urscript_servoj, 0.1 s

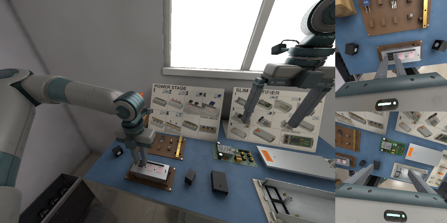R joints 133 49 -101 112 -56 100 -117, 473 -262 273, 0 0 -100, 0 -100 0, 128. L joints 111 42 -99 137 104 -82 88, 408 163 69, 0 0 -100, -9 -100 0, 23. Torso joints 586. Base. Camera 144 13 483, 84 13 -53, 15 -99 0
servoj([2.3257, 0.8563, -1.7602, 1.9525, -0.9733, 1.7481, -2.0382]) # right
rq_move(0) # right
servoj([1.9310, 0.7254, -1.7282, 2.3918, 1.8150, -1.4328, 1.5342]) # left
rq_move(209) # left
set_torso([0.586])
set_base([0.000, 0.000, 0.0000])

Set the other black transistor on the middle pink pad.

servoj([2.3243, 0.8564, -1.7608, 1.9524, -0.9744, 1.7472, -2.0387]) # right
servoj([1.9518, 0.7019, -1.7180, 2.2995, 1.8554, -1.4557, 1.4657]) # left
set_base([0.000, 0.000, -0.0002])
